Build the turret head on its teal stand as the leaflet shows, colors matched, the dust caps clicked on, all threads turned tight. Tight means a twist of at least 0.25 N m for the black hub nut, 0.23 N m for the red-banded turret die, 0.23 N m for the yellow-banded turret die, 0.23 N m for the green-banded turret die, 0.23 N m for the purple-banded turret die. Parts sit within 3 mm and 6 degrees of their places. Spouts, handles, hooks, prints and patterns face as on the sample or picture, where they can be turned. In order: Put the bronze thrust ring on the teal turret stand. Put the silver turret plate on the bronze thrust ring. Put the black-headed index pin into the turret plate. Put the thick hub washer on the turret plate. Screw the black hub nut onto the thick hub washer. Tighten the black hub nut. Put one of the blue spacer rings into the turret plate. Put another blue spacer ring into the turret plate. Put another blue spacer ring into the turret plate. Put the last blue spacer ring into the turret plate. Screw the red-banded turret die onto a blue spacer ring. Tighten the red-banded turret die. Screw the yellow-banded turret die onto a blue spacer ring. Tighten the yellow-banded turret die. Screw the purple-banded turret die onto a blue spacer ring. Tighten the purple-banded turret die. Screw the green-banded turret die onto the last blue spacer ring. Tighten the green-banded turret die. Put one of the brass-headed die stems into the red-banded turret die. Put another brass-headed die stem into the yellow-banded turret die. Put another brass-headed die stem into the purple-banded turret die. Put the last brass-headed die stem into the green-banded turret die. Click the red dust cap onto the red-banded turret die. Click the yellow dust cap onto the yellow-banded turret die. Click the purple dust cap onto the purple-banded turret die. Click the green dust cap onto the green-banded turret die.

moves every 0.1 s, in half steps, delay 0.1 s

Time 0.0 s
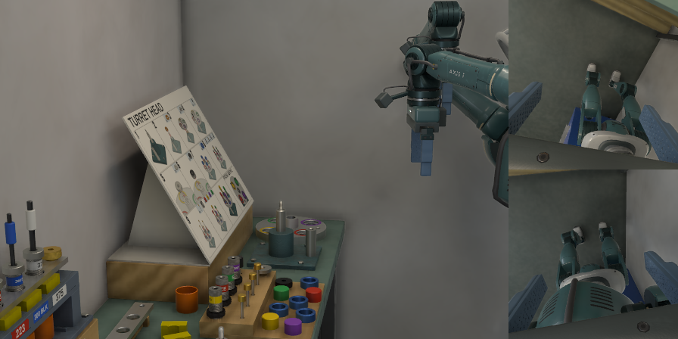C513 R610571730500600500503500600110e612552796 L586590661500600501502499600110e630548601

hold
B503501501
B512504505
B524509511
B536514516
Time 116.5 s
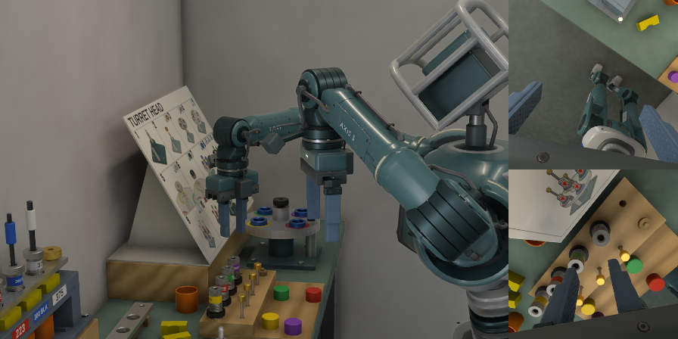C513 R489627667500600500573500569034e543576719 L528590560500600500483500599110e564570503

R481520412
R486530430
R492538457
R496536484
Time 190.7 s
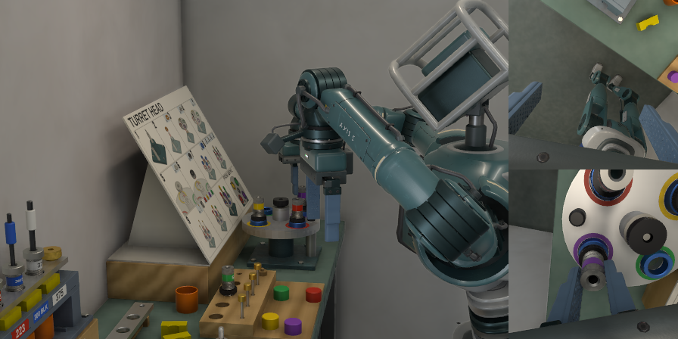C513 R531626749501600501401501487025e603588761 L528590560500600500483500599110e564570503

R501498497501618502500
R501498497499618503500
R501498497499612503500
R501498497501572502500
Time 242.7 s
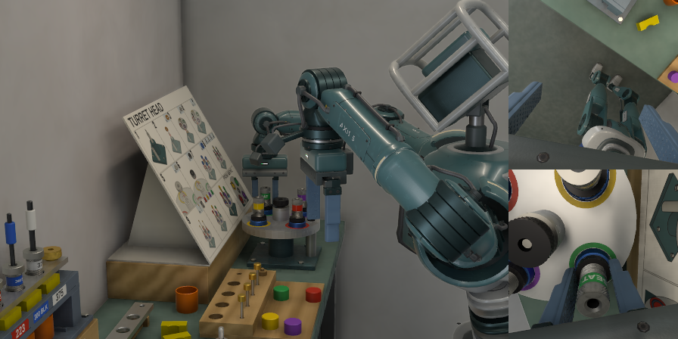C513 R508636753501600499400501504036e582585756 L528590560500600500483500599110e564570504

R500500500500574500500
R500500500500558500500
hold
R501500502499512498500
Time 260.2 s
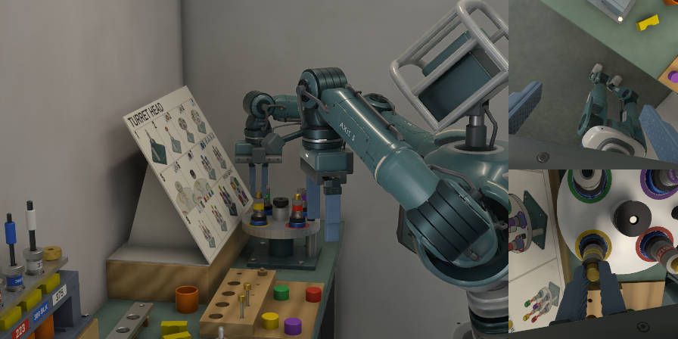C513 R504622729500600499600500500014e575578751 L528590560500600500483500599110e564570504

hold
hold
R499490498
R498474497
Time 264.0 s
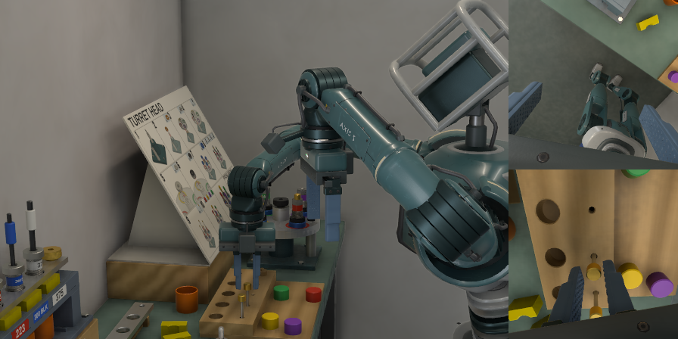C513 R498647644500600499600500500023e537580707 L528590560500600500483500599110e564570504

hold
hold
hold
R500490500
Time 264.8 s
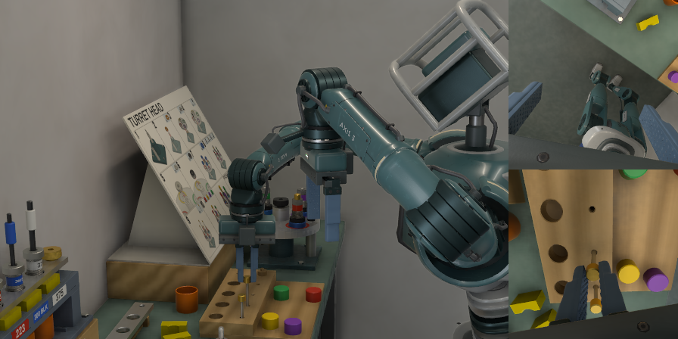C513 R498642645500600499600500500014e538577708 L528590560500600500483500599110e564570504

R524440576
R530450591
R530452594
R530454594e556482572
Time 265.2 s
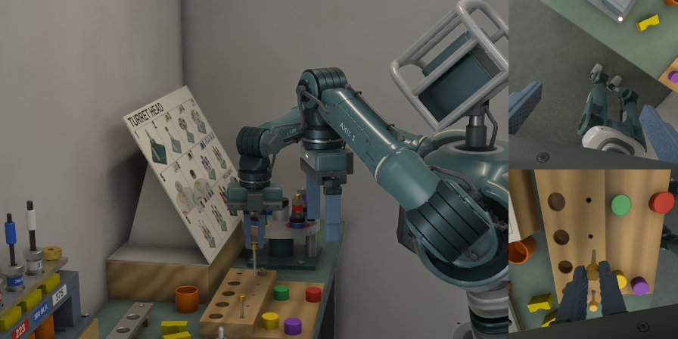C513 R502628659499600499600501500014e546572721 L528590560500600500483500599110e564570504

R530454594e559486568
R530454595e560490563
R530454595e563494559
R530454595e563498554
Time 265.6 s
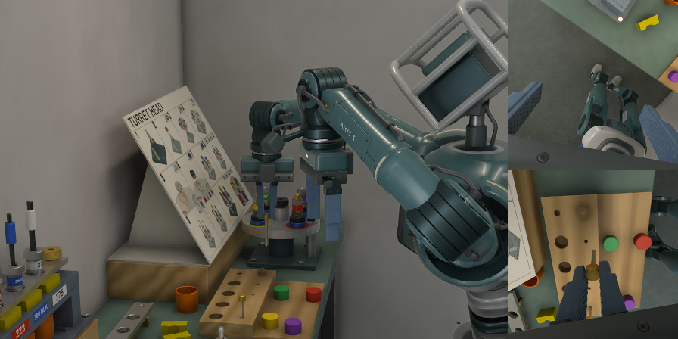C513 R509618679499600499600501500014e558569735 L528590560500600500483500599110e564570503

R530454594e561500548
R530454594
R530454594502502499500
R530456595
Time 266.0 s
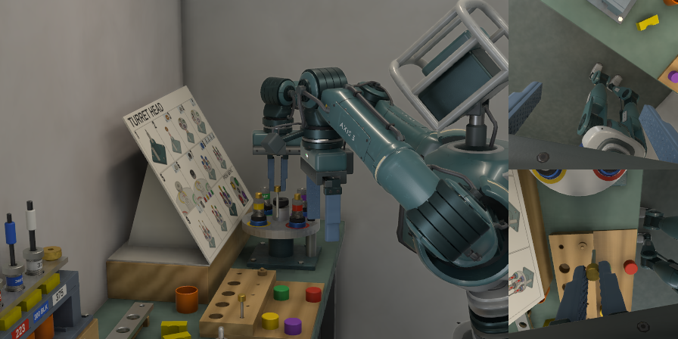C513 R515609699499600499600501501014e572569746 L528590560500600500483500599110e564570503

R530460598
R531468600
R532474601
R532476601e550512520
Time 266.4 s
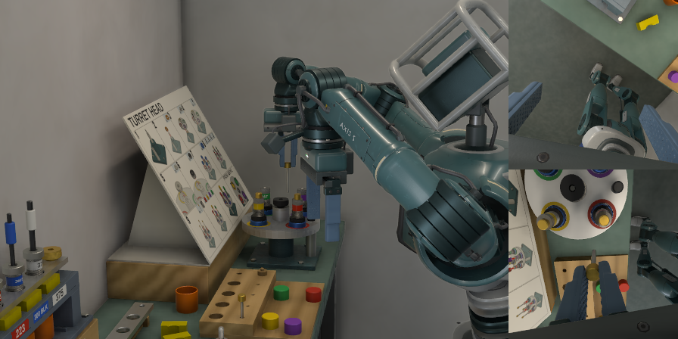C513 R522601719499600499600501500014e583572753 L528590560500600500483500599110e564570503

R532478601e548510517
R530488595e545510514
R527504586e539512512
R519520563e531514510
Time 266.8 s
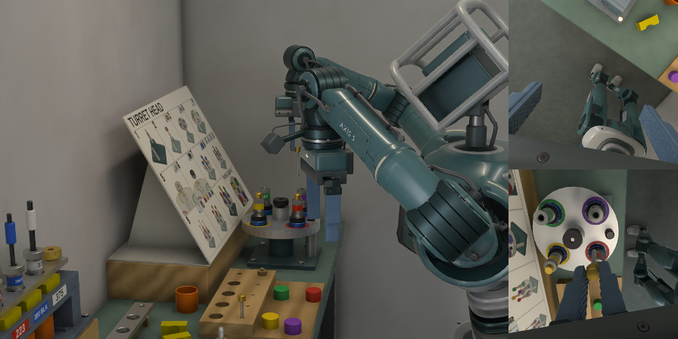C513 R529596740499600499600501500014e594575757 L528590560500600500483500599110e564570504

R510532531e518516508
R503528510e512512505
hold
R499504498
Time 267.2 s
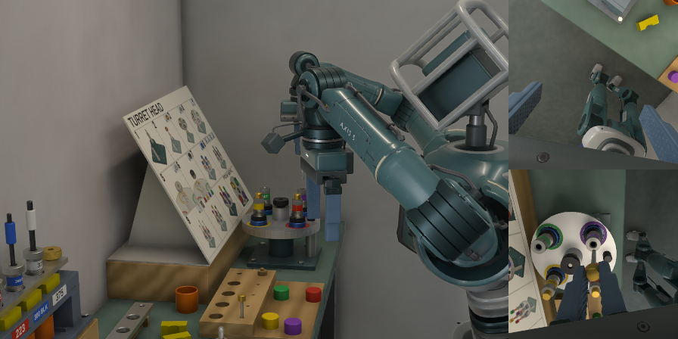C513 R531602749500600499600500500014e599578759 L528590560500600500483500599110e564570503

R499500498
hold
R500506500
R498520501
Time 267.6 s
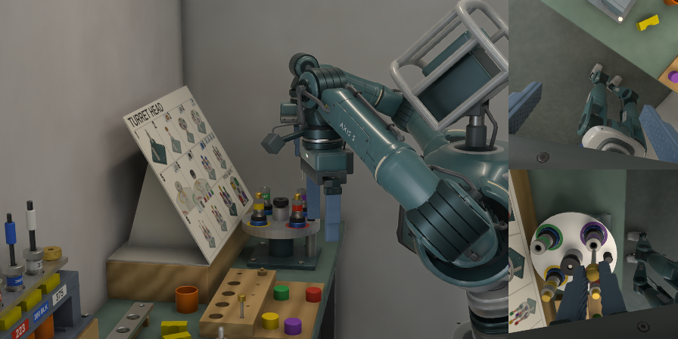C513 R531602749499600499600501500014e599578759 L528590560500600500483500599110e564570504

R498532501
R500536500
R500540500
R499546498
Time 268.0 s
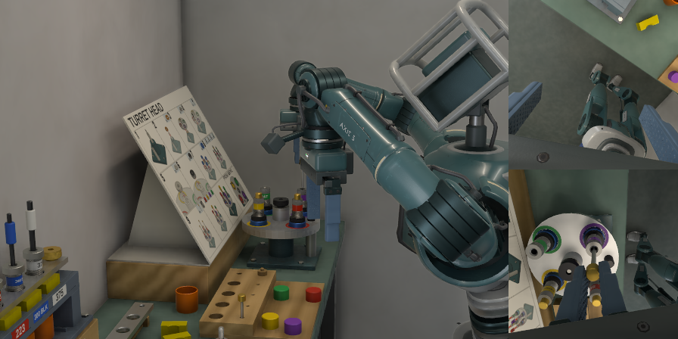C513 R531608749500600499600500500014e600580760 L528590560500600500483500599110e564570504

R501552497
R501552497
R501544497
R501530497
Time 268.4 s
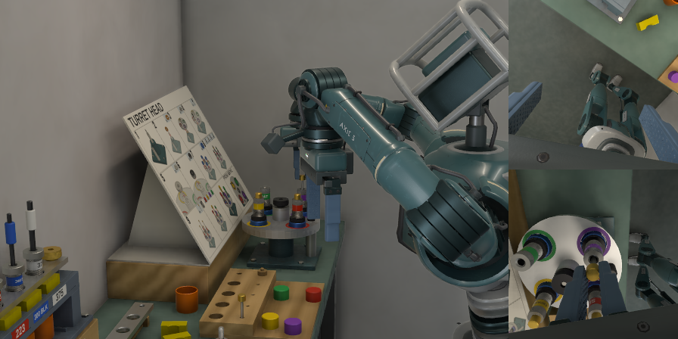C513 R531618748500600500600500500014e602584761 L528590560500600500483500599110e564570504

R501518497
hold
R500502500
hold
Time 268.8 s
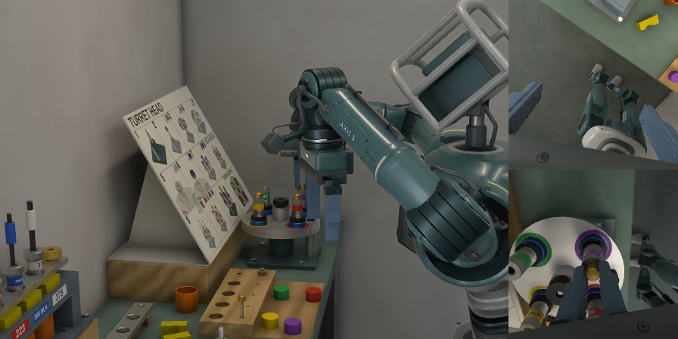C513 R531623748499600500600501500014e603586761 L528590560500600500483500599110e564570504

hold
hold
R499498503
hold
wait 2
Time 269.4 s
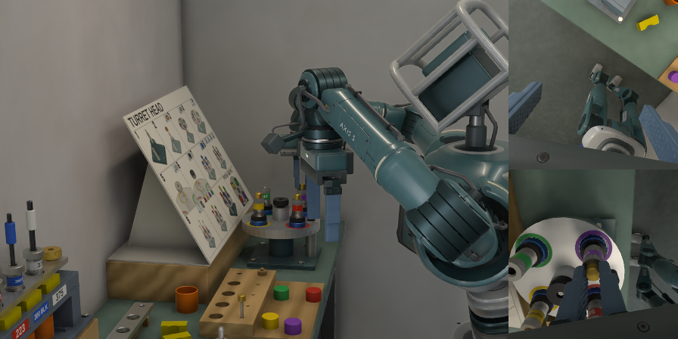C513 R531622749499600499600501500014e603586761 L528590560500600500483500599110e564570504

R500500500500500500510
R500500500500500500509
hold
hold
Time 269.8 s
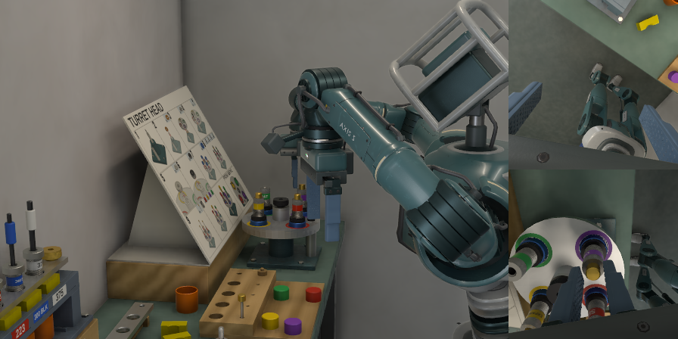C513 R531622749499600499600501500024e603586761 L528590560500600500483500599110e564570504

R500490500
R498472497
R493466474
R483474441e470472492
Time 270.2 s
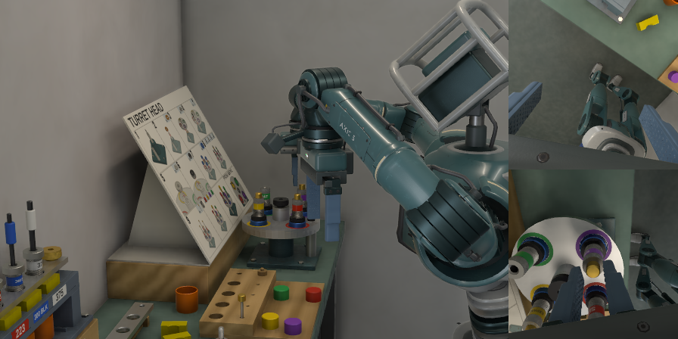C513 R531620748499600499600501500023e602585761 L528590560500600500483500599110e564570504

R474488413e459470489
R470496398e447470484
R469502391e443468479
R467504392e440464474
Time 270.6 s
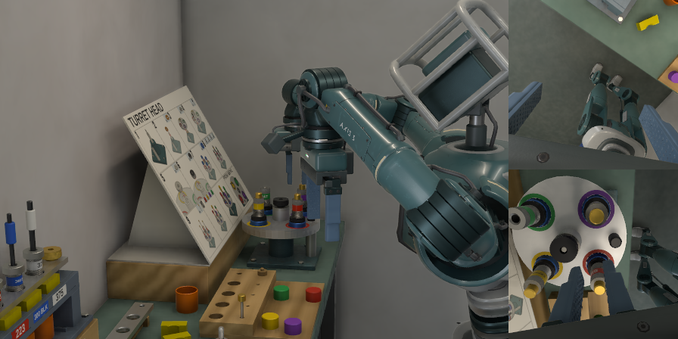C513 R526616732500600500600500500023e594579758 L528590560500600500483500599110e564570503

R467506392
R469510391
R469514391
R468516394
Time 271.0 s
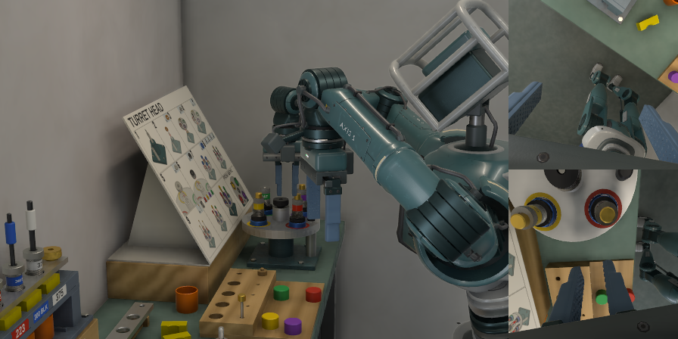C513 R519618710500600500600500500023e580572752 L528590560500600500483500599110e564570504

R468518394e427480447
R468518394e430480441
R468518394e430486436
R468518394e431490431
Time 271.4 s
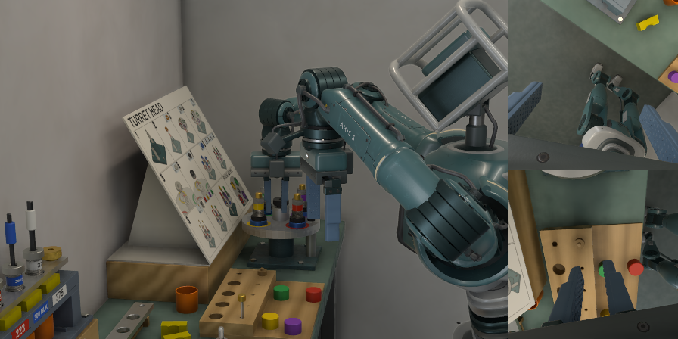C513 R513621687500600500600500500023e565568741 L528590560500600500483500599110e564570504

R468518394e435492424
R468518394e439496420
R467518392498498501500e443502415
R468518394e448506412
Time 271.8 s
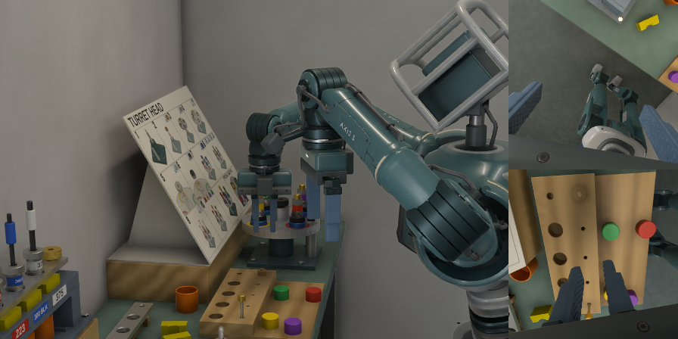C513 R506625665500600500600500500023e550566725 L528590560500600500483500599110e564570503

R468518394e454506406
R468518394e460510403
R471524404
R475534418
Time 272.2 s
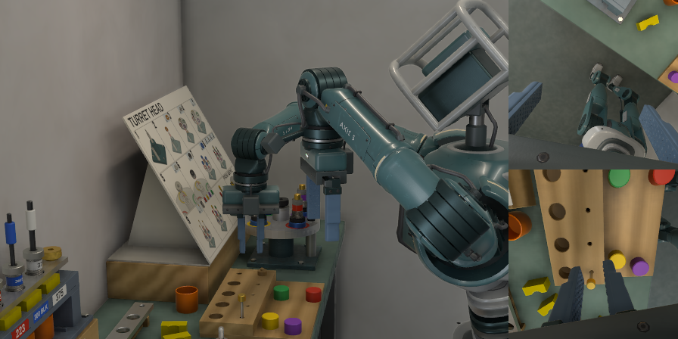C513 R499629643500600499600500500023e540568705 L528589560500600500483500599110e564569504

R481540442
R491542471
R498532492
hold
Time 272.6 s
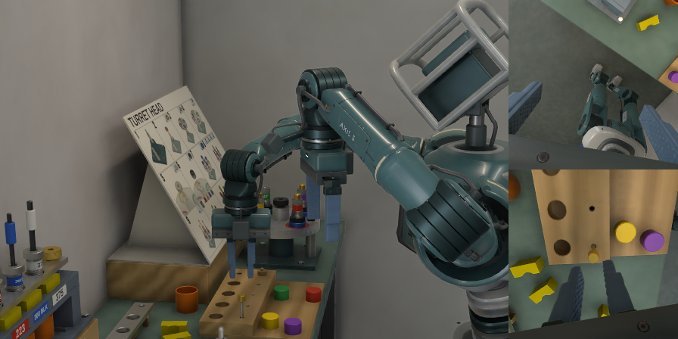C513 R495637630500600500600500500023e536573692 L528590560500600500483500599110e564570503

hold
hold
hold
R498510501
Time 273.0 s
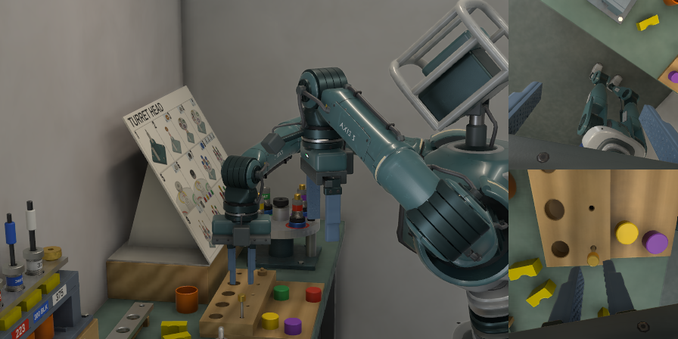C513 R495638629500600499600500500023e536574692 L528590560500600500483500599110e564570503

R498522501500502500500
R500530500
R500530500
R500528500
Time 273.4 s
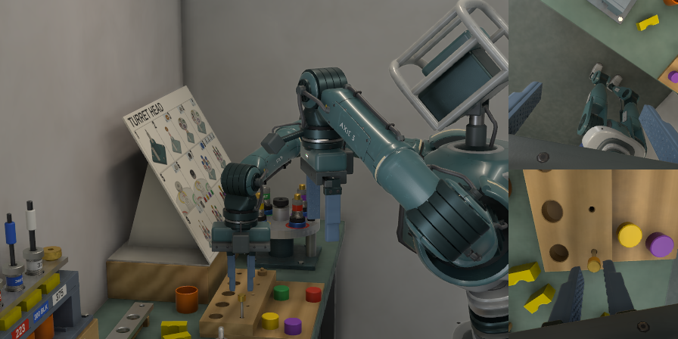C513 R495643630500600499600500499023e535576692 L528590560500600500483500599110e564570503

R500522500
R500512500
R500504500
hold
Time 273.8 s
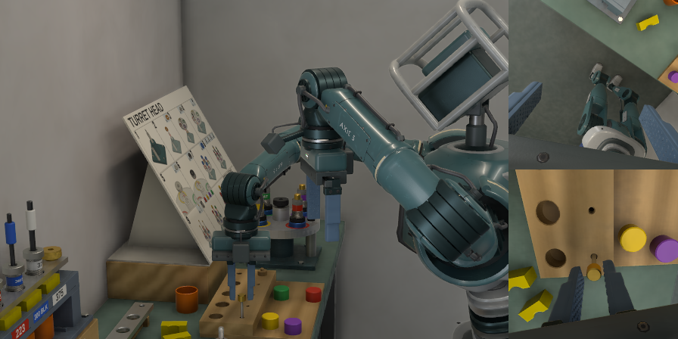C513 R495647630500600499600500499023e534578692 L528590560500600500483500599110e564570503

hold
R500500500500500500485
hold
hold
hold
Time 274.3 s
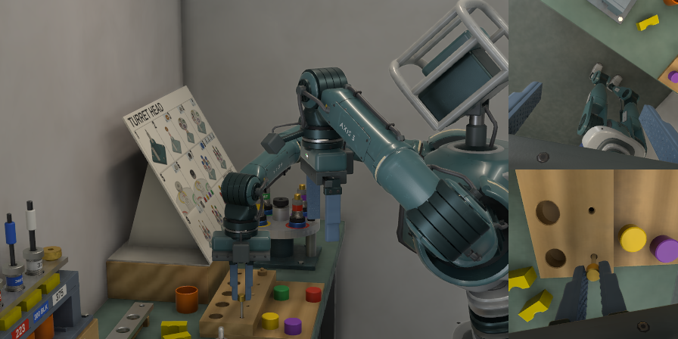C513 R495647630500600499600500499014e534578692 L528590560500600500483500599110e564570503

R500490500
R500474500
R501452511
R503432530
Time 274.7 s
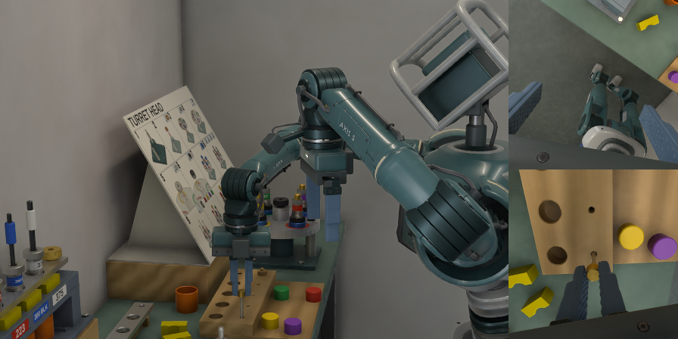C513 R495643630500600499600500500014e535577692 L528590560500600500483500599110e564570503

R504430557
R508442583
R509456598
R511460602e537478582
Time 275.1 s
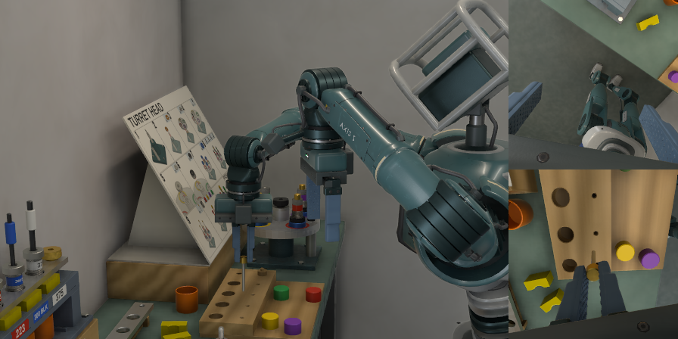C513 R496630643499600499600501500014e539571702 L528590560500600500483500599110e564570503

R511460602e541478578
R511460602e544484574
R511460602e545488569
R510460604
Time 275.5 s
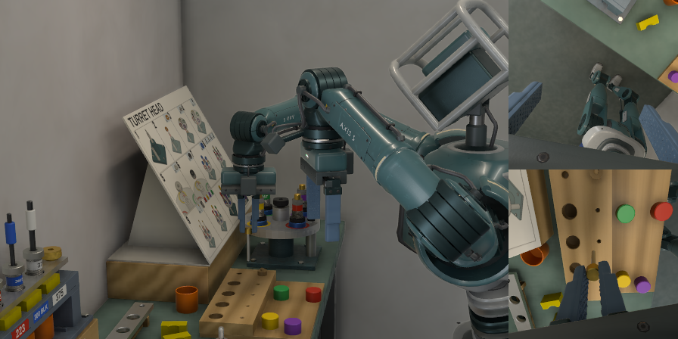C513 R499622665499600499600501500014e547567719 L528590560500600500483500599110e564570503

R511460602502502499500
R509458603
R509458603
R511460602
